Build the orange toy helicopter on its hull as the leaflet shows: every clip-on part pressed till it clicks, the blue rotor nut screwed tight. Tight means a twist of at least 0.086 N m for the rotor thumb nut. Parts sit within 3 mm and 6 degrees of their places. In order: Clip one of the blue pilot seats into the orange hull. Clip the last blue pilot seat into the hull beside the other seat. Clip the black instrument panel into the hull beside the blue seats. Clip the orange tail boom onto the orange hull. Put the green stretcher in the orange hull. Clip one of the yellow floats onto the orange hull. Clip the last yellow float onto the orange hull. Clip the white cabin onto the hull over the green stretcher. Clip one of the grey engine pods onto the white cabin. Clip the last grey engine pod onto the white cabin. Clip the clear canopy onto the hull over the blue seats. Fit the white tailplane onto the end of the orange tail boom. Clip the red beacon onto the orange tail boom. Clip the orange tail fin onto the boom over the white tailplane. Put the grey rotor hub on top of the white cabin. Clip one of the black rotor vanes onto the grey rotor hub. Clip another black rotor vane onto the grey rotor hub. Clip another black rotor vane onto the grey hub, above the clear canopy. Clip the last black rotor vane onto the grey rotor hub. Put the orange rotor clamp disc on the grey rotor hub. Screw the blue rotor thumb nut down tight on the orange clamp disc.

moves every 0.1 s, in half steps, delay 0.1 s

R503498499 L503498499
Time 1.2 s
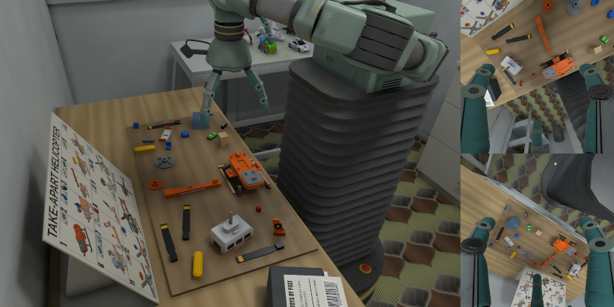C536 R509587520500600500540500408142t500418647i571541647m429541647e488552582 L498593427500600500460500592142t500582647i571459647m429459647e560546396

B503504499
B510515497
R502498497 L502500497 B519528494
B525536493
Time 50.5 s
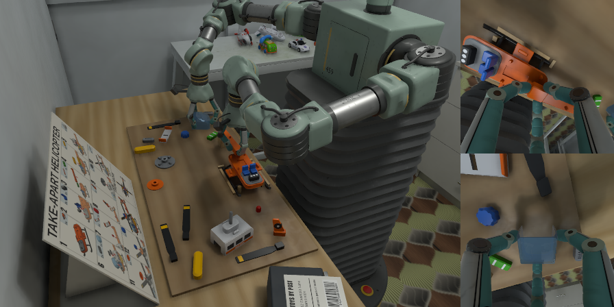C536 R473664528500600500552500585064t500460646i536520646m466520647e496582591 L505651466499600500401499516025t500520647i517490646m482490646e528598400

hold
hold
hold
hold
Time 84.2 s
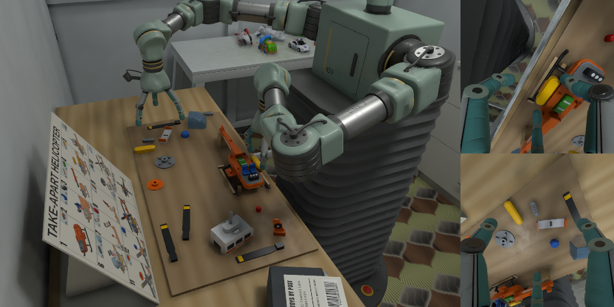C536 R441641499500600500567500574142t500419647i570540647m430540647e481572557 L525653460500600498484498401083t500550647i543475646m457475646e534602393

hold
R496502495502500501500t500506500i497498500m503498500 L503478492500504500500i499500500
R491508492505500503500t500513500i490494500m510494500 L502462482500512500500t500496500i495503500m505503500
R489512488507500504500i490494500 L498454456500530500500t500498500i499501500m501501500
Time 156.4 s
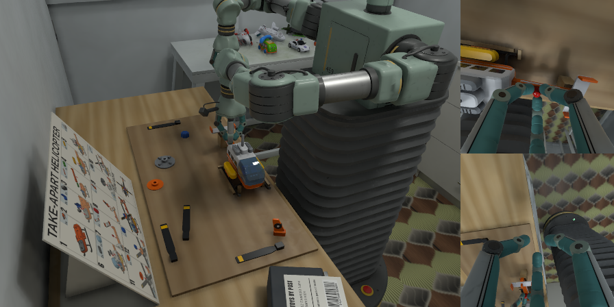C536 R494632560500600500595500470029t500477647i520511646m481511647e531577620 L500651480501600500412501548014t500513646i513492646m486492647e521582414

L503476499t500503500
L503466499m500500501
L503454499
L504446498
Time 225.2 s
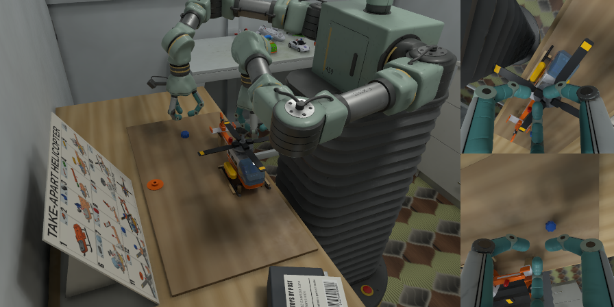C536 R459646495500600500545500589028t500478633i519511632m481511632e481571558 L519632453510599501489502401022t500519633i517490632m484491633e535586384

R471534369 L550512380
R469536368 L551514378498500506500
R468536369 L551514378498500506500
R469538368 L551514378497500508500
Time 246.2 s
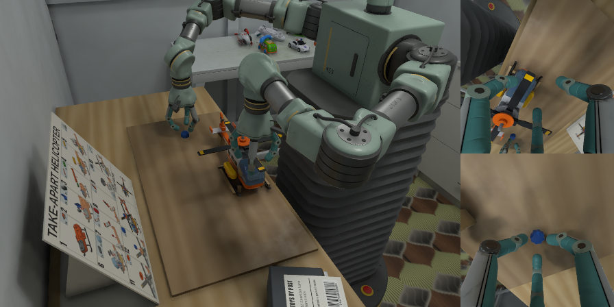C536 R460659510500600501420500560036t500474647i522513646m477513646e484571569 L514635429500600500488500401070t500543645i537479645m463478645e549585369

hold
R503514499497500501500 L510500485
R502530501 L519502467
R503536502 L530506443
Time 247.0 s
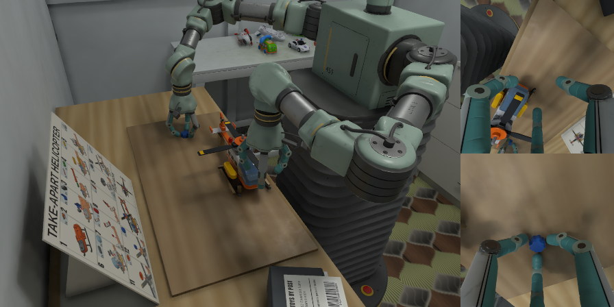C536 R460665510500600500420500560036t500474647i523513646m477513646e484575569 L521637414500600501488501401070t500543645i537479645m463478645e563585358

L547512409
R502498501 L535518432498500499500
L524524456
L514520478
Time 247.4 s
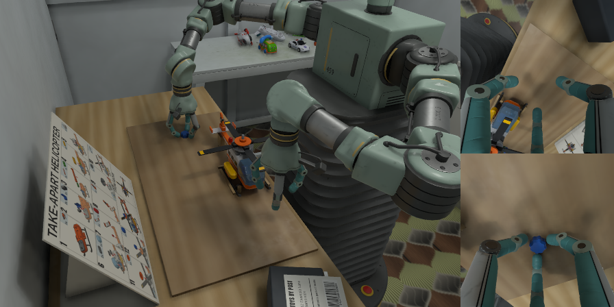C536 R460665510500600500420500560036t500474647i523513646m477513646e484575569 L528640401500600501488501401070t500543645i537479645m463478645e577585351

hold
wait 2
L502498501
hold
hold
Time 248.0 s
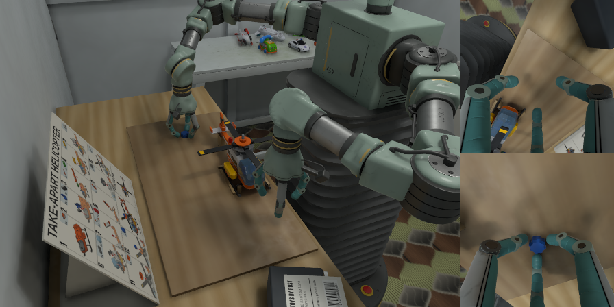C536 R460665510500600500420500560036t500474647i523513646m477513646e484575569 L528641400500600500488500401070t500543645i537479645m463478645e578586351

hold
L501498503
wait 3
Rt500505499i497498500m503498500
Rt500506499m504498500
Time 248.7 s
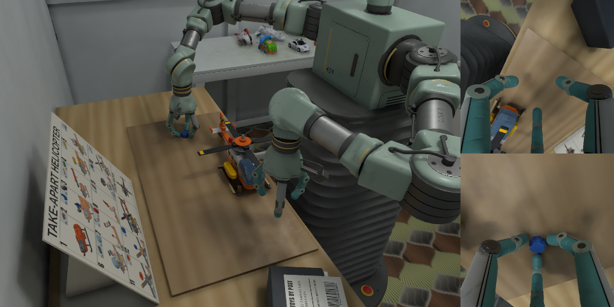C536 R460665510500600500420500560035t500475647i522513646m478513646e484575569 L528641400500600500488500401070t500543645i537479645m463478645e578586351

Rt500506500i496498500m504498500
Rt500504500i496498500m504498500
Rt500504500i496498500m504498500
Rt500501500i501500500m501499500
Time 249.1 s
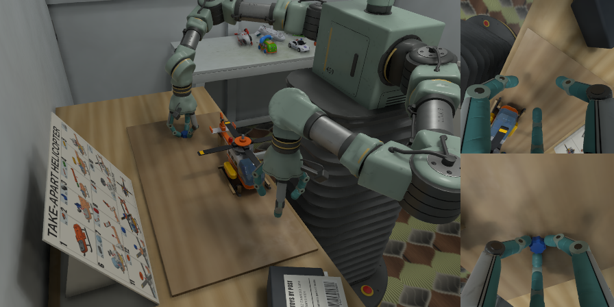C536 R460665510500600500420500560025t500481647i518511647m482511647e484575569 L528641400500600500488500401070t500543645i537479645m463478645e578586351

Rt500503498i496498498m504498498
Rt500506497i492495496m508495496
Ri493496497m507496497
Rt500504499i495497498m505497498
hold
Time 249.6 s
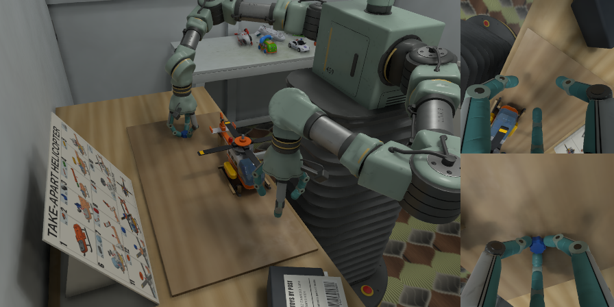C536 R460665510500600500420500560024t500481646i518511646m483510646e484575569 L528641400500600500488500401070t500543645i537479645m463478645e578586351

hold
R502484501
R504468498500498500500t500505498
R514446490500492500500i494496498
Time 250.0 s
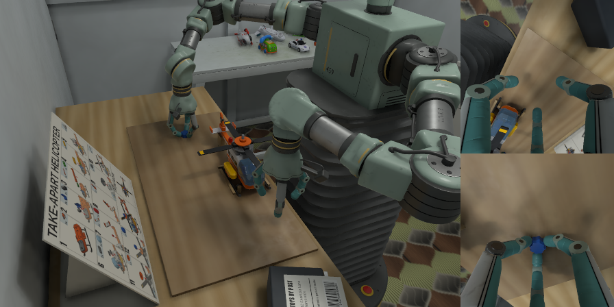C536 R460665510500600500420500560024t500481647i518511646m482510646e484575569 L528641400500600500488500401070t500543645i537479645m463478645e578586351

R527434477500482500500
R543428459500470500500i494496497m506496497
R559430443500462500500
R568438432500456500500
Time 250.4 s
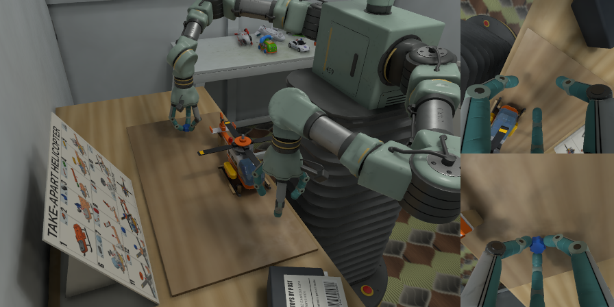C536 R464655505500600499414500551024t500481646i518510646m482510646e484568567 L528641401500600500488500401070t500543645i537479645m463478645e578586351

R573444428500452500500
R573448428500450500500t500506497i494496497
R573450428500450500500
R573450428500452500500i493496497m507496497
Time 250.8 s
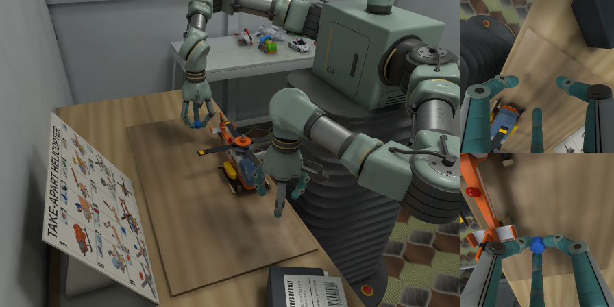C536 R475646493500600499403500526023t500481646i518510646m482510646e482561558 L528641400500600500488500401070t500543645i537479645m463478645e578586351

R575450429501452498500
R573450428501452498500
R573452428500450500500
R573452428500450500500
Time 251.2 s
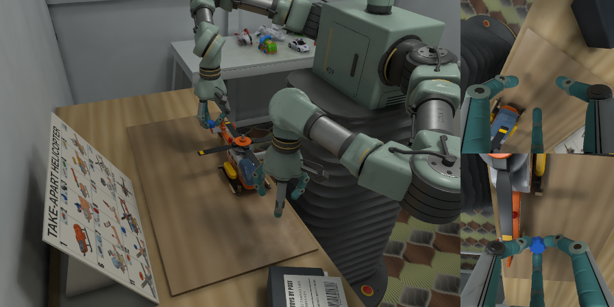C536 R487638481500600500400500499023t500482646i518511646m482510646e481555546 L528641400500600500488500401070t500543645i537479645m463478645e578586351

R572452430500450500500
R572450430500452500500
R572452430500452500500
R570460433500454500500
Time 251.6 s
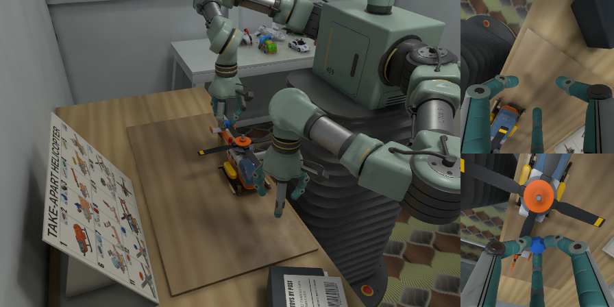C536 R499630469500600500404500471023t500482646i518511646m482510646e483549532 L528642400500600500488500401070t500543645i537479645m463478645e578586351

R563472441500458500500
R546496459498470499500
R529516474498480499500
R515522488
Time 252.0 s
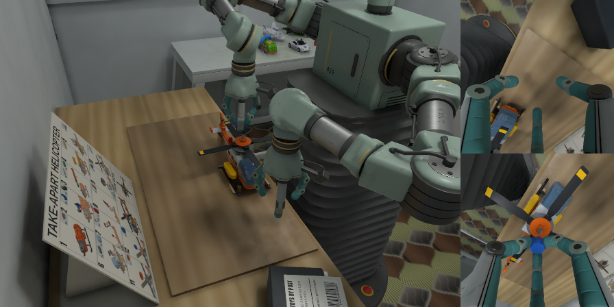C536 R508627459500600500413500451023t500482646i518511646m482510646e485547522 L528642400500600500488500401070t500543645i537479645m463478645e578586351

hold
L501496503
hold
R502498504
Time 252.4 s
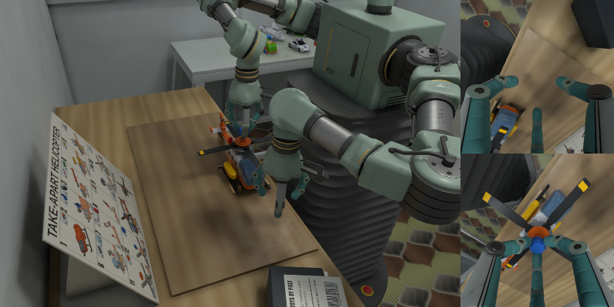C536 R509629458500600500415500448023t500482646i518511646m482510646e484549521 L528641400500600500488500401070t500543645i537479645m463478645e578586351

hold
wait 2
R501498506
R500498507
hold
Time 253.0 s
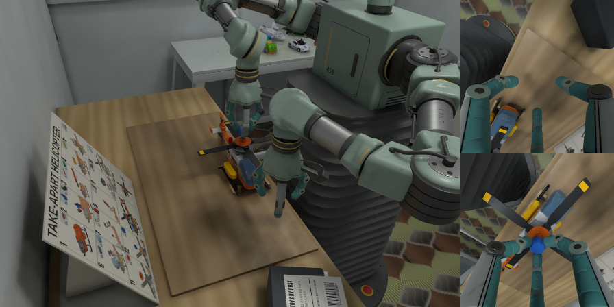C536 R509629459500600500415500448023t500482646i518511646m482510646e484549521 L528641400500600500488500401070t500543645i537479645m463478645e578586351

hold
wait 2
R500500500
R499502497500502500500
hold
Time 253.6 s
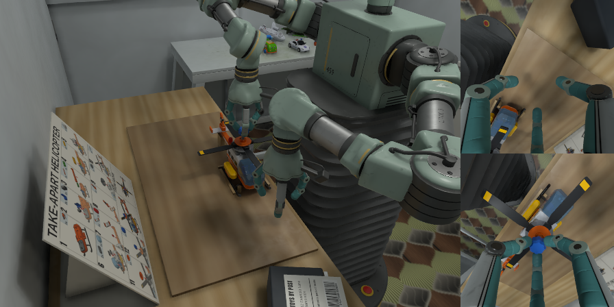C536 R509629459500600500414500448023t500482646i518511646m482510646e484549521 L528641400500600500488500401070t500543645i537479645m463478645e578586351

R500502500
R502504501
R502508501
hold
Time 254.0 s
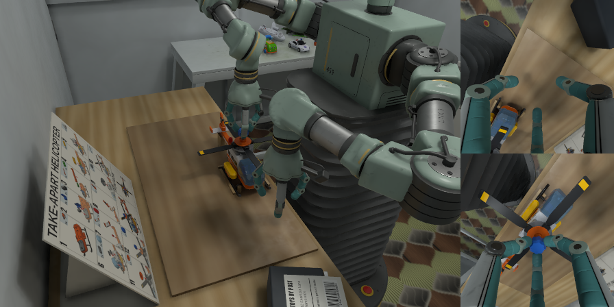C536 R509630458500600500414500449023t500482646i518511646m482510646e484550520 L528641400500600500488500401070t500543645i537479645m463478645e578586351

R501504503
hold
hold
Rt500505498i494495497m507495496
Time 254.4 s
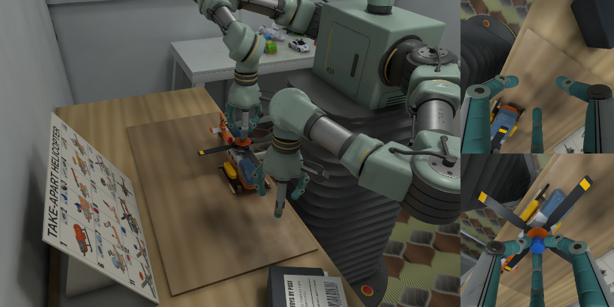C536 R508631458500600500414500449023t500482646i518511646m482510646e484550520 L528641400500600500488500401070t500543645i537479645m463478645e578586351

hold
R502500504
R502502504
R502504504500514500500
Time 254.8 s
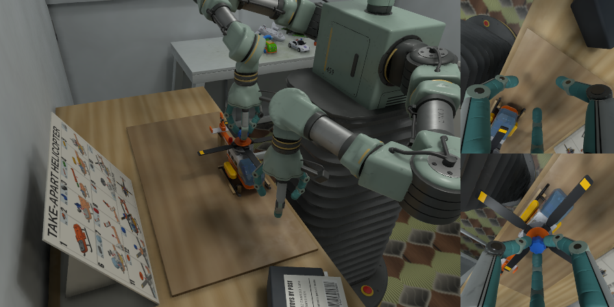C536 R508632458500600500414500449023t500481646i518510646m483510646e484550520 L528641400500600500488500401070t500543645i537479645m463478645e578586351

R502502501500540500500
R503502502500572500500
R502502504500604500500
R502502504500626500500
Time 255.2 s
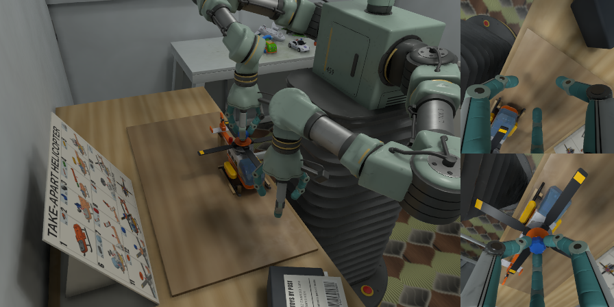C536 R508632458500600500404500472023t500481646i518510646m483510646e483552520 L528641400500600500488500401070t500543645i537479645m463478645e578586351

R502502504500636500500
R502500504500640500500
R502500504500642500500
R502500504500644500500
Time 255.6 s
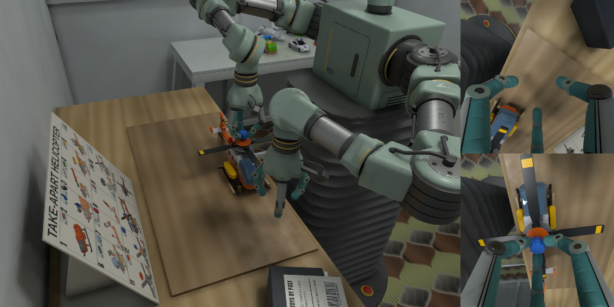C536 R508632458500600500411500545023t500481646i518510646m483510645e482556521 L528641400500600500488500401070t500543645i537479645m463478645e578586351

R502502504500644500500
R502502504500642500500
R502500504500642500500
R502500504500642500500t500506498i492497497m505495498
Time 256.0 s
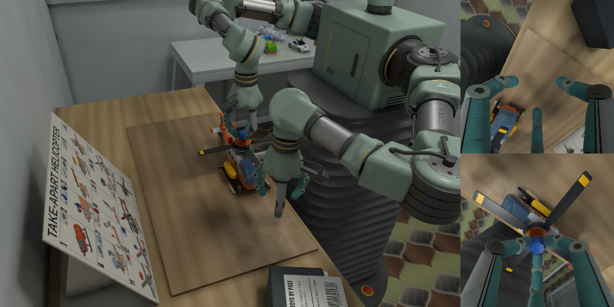C536 R508632458500600499470501595023t500481646i518509646m483510645e481560522 L528641400500600500488500401070t500543645i537479645m463478645e578586351

R503500502500642500500
R502500504500642500500
R502500504500642500500
R502502504500642500500
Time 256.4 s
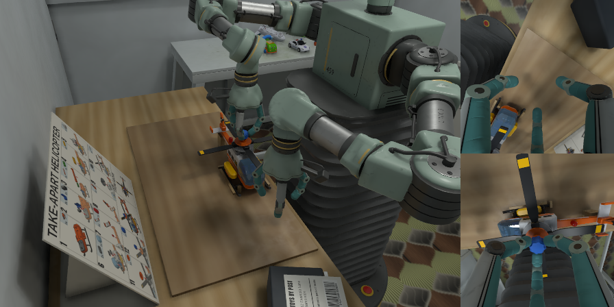C536 R508632458500600499548501588023t500481646i518510646m483510646e480565522 L528641400500600500488500401070t500543645i537479645m463478645e578586351

R503502502500642500500
R503500502500642500500
R503500502500642500500
R503500502500642500500
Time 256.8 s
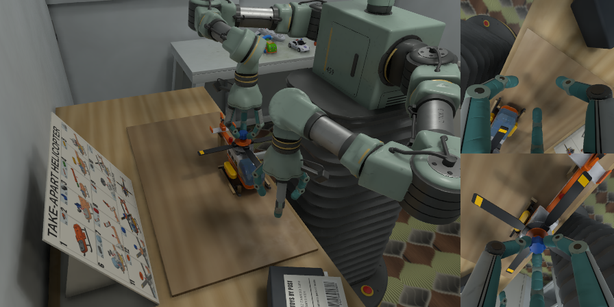C536 R508632458499600500596501527023t500481646i518510646m483510646e480571522 L528641400500600500488500401070t500543645i537479645m463478645e578586351

R503502502500642500500
R503500502500642500500
R502500504500642500500
R503500502500634500500
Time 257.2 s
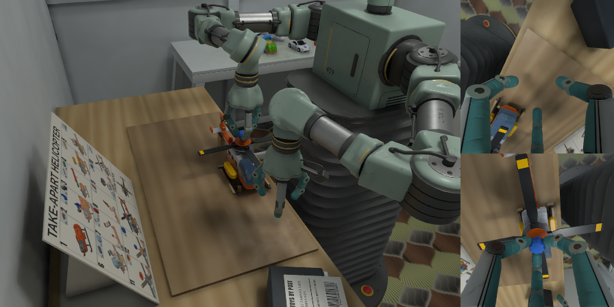C536 R508632458499600500586501450023t500481646i517510646m482509646e480578521 L528641400500600500488500401070t500543645i537479645m463478645e578586351

R502500501500616500500
R503500502500586500500
R502500504500550500500
Ri494496498m507496497
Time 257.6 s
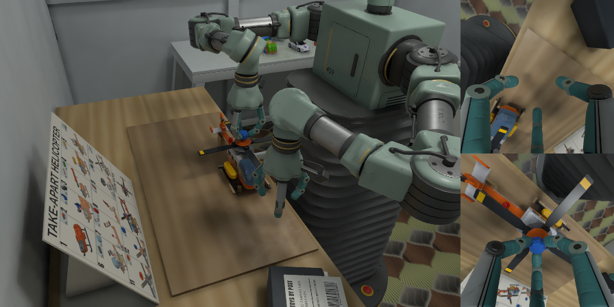C536 R508632458499600501542501409023t500481646i517510646m482509646e480583521 L528641400500600500488500401070t500543645i537479645m463478645e578586351

hold
hold
hold
Rt500505498i496496498m505497498
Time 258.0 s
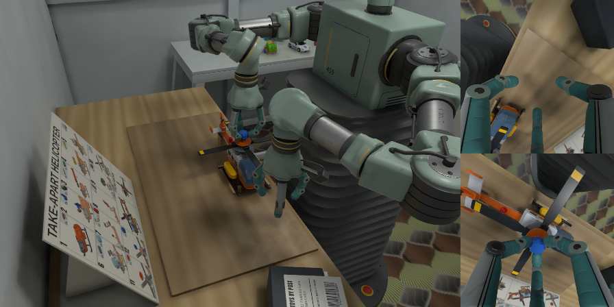C536 R508632458499600501536501407024t500481646i518510646m482510646e480583521 L528641400500600500488500401070t500543645i537479645m463478645e578586351

Rt500502499i498499499m502499499
Rt500499500i501500500m499500500
R502500501t500498500i502501500m498501500
Rt500497500i503502500m497501500
Rm498501500
Rt500497500i501501500m499500500
Rm500501500
R502498504498496499500
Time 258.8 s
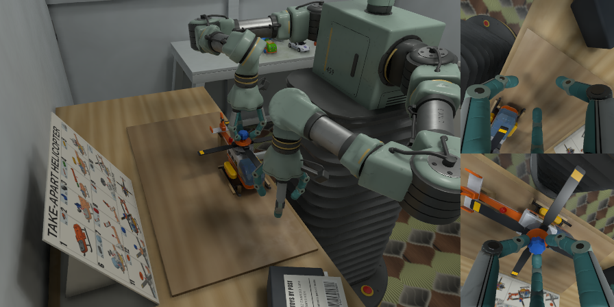C536 R509633458500600501536501407032t500476646i520512646m479511646e480583521 L528641400500600500488500401070t500543645i537479645m463478645e578586351

R502496504500472500500i501500500
R501496506500444500500
R499496504500408500500
R501496503500382500500
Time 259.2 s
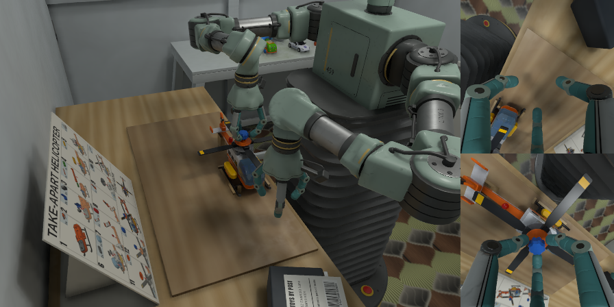C536 R509632458499600501559501419032t500476646i521512646m479512646e480581521 L528641400500600500488500401070t500543645i537479645m463478645e578586351

R501496503500364500500
R501496503500358500500
R501496503500356500500
R502498504500354500500
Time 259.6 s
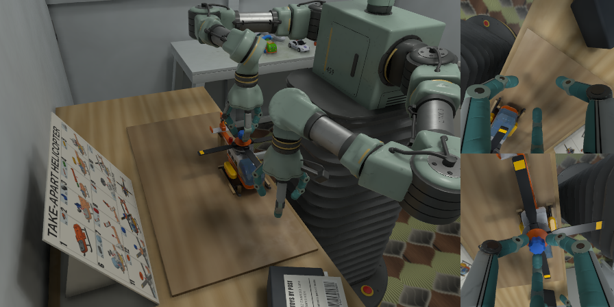C536 R508632458499600501599501484032t500476646i521512646m479512646e480573522 L528641400500600500488500401070t500543645i537479645m463478645e578586351

R502498504501354498500
R502498504501354498500
R501498503500354500500
R502498501500354500500
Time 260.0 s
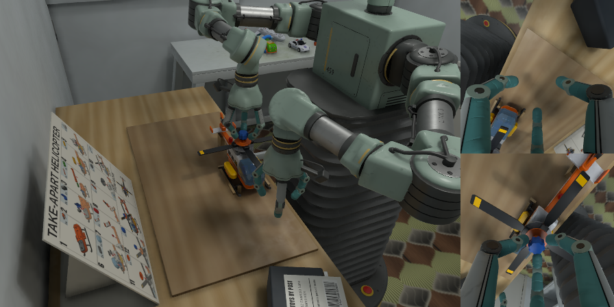C536 R508632458499600500579500562032t500476646i521512646m479512646e480566522 L528641400500600500488500401070t500543645i537479645m463478645e578586351

R502496501500354500500
R502496504500354500500
R502498504501356498500
R502498504501356498500
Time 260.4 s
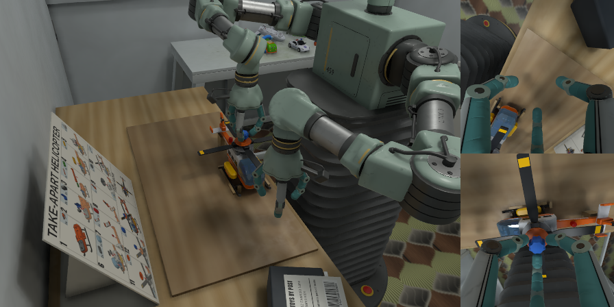C536 R509632458499600500508500600032t500476646i521512646m479512646e481560522 L528641400500600500488500401070t500543645i537479645m463478645e578586351

R501498503500354500500
R501498503498354499500
R501498503498354499500
R501498503500354500500
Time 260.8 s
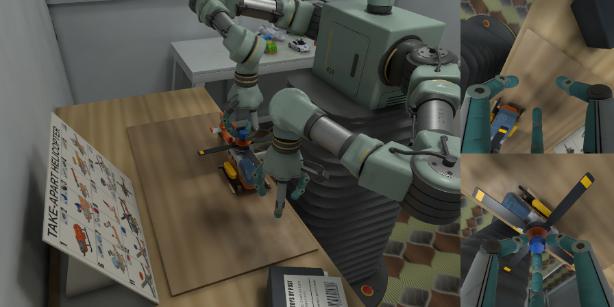C536 R508632458500600500432500574032t500476646i521512646m479512646e482556521 L528641400500600500488500401070t500543645i537479645m463478645e578586351

R502496501500354500500
R501496503500354500500
R502498501501354498500
R501498503500354500500
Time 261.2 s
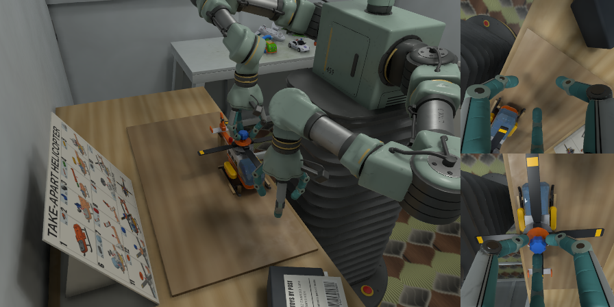C536 R508632458500600500400500500032t500476646i521512646m479512646e484551520 L528641400500600500488500401070t500543645i537479645m463478645e578586351

R502498504500354500500
R502498504500358500500
R502498504500372500500
R502498501500394500500
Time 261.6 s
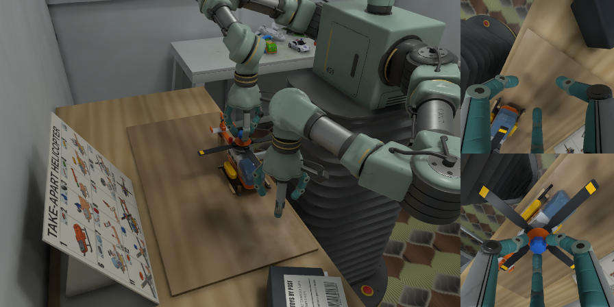C536 R509632458500600500430500428032t500476646i521512646m479512646e485548520 L528641400500600500488500401070t500543645i537479645m463478645e578586351

R501498503500432500500
R501496503500464500500
hold
hold
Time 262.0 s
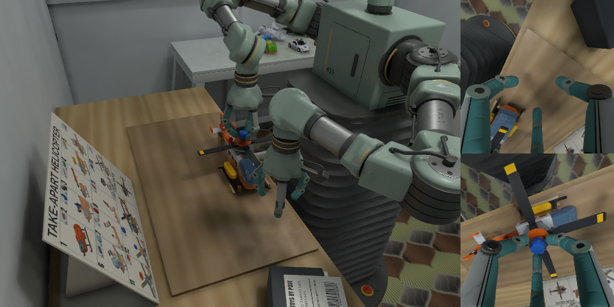C536 R508632458500600500455500411032t500476646i521512646m479512646e485547519 L528641400500600500488500401070t500543645i537479645m463478645e578586351

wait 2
Rt500505500i496498500m504498500
hold
Rt500505500m504498500
Rt500505500i501500500m499500500
